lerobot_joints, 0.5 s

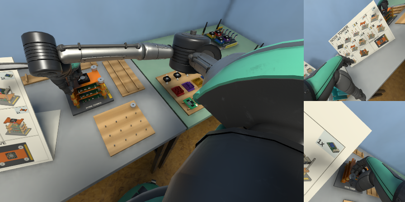R joints 74 41 -72 116 36 -101 90, 507 -124 120, 3 0 -100, 91 -42 2, 15, tips 14 31 124, 23 62 124, 6 62 125, -10 42 57, -21 41 52. L joints 59 116 -50 127 115 -48 -17, 383 372 214, 0 0 -100, -88 48 0, 96, tips 15 12 123, 21 -106 124, 4 -106 125, -13 -107 122, -28 -104 102. Torso joints 238. Base. Head -46 46. Camera 111 -58 483, 38 -50 -78, -71 -70 9
{"right_j1.pos": 73.9, "right_j2.pos": 41.1, "right_j3.pos": -72.3, "right_j4.pos": 116.3, "right_j5.pos": 35.8, "right_j6.pos": -100.7, "right_j7.pos": 89.6, "right_grip.pos": 16, "right_thumb_x.pos": 14.3, "right_thumb_y.pos": 31.4, "right_thumb_z.pos": 124.2, "right_index_x.pos": 23.1, "right_index_y.pos": 61.5, "right_index_z.pos": 124.5, "right_middle_x.pos": 6.1, "right_middle_y.pos": 61.6, "right_middle_z.pos": 124.7, "right_ring_x.pos": -10.2, "right_ring_y.pos": 42.3, "right_ring_z.pos": 57.1, "right_little_x.pos": -21.4, "right_little_y.pos": 40.9, "right_little_z.pos": 52.0, "left_j1.pos": 58.9, "left_j2.pos": 115.9, "left_j3.pos": -50.3, "left_j4.pos": 126.5, "left_j5.pos": 115.4, "left_j6.pos": -48.1, "left_j7.pos": -17.4, "left_grip.pos": 100, "left_thumb_x.pos": 15.1, "left_thumb_y.pos": 12.0, "left_thumb_z.pos": 123.1, "left_index_x.pos": 21.1, "left_index_y.pos": -105.7, "left_index_z.pos": 124.2, "left_middle_x.pos": 4.0, "left_middle_y.pos": -106.2, "left_middle_z.pos": 125.3, "left_ring_x.pos": -12.5, "left_ring_y.pos": -106.9, "left_ring_z.pos": 121.5, "left_little_x.pos": -28.1, "left_little_y.pos": -104.4, "left_little_z.pos": 102.2, "t1.pos": 237.6, "forward.pos": 0.0, "left.pos": 0.0, "turn_left.pos": 0.0, "pan.pos": -45.8, "tilt.pos": 46.1}

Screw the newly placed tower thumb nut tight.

{"right_j1.pos": 73.8, "right_j2.pos": 36.8, "right_j3.pos": -71.9, "right_j4.pos": 113.0, "right_j5.pos": 35.0, "right_j6.pos": -108.1, "right_j7.pos": 96.6, "right_grip.pos": 0, "right_thumb_x.pos": 17.3, "right_thumb_y.pos": 41.6, "right_thumb_z.pos": 121.1, "right_index_x.pos": 22.4, "right_index_y.pos": 57.5, "right_index_z.pos": 123.8, "right_middle_x.pos": 6.1, "right_middle_y.pos": 56.6, "right_middle_z.pos": 122.9, "right_ring_x.pos": -10.4, "right_ring_y.pos": 42.8, "right_ring_z.pos": 56.7, "right_little_x.pos": -21.4, "right_little_y.pos": 41.9, "right_little_z.pos": 51.0, "left_j1.pos": 58.9, "left_j2.pos": 115.8, "left_j3.pos": -50.4, "left_j4.pos": 126.4, "left_j5.pos": 115.5, "left_j6.pos": -48.1, "left_j7.pos": -17.4, "left_grip.pos": 100, "left_thumb_x.pos": 15.1, "left_thumb_y.pos": 12.0, "left_thumb_z.pos": 123.1, "left_index_x.pos": 21.1, "left_index_y.pos": -105.7, "left_index_z.pos": 124.2, "left_middle_x.pos": 4.0, "left_middle_y.pos": -106.2, "left_middle_z.pos": 125.3, "left_ring_x.pos": -12.5, "left_ring_y.pos": -106.9, "left_ring_z.pos": 121.5, "left_little_x.pos": -28.1, "left_little_y.pos": -104.4, "left_little_z.pos": 102.2, "t1.pos": 237.6, "forward.pos": 0.0, "left.pos": 0.0, "turn_left.pos": 0.0, "pan.pos": -45.8, "tilt.pos": 46.1}
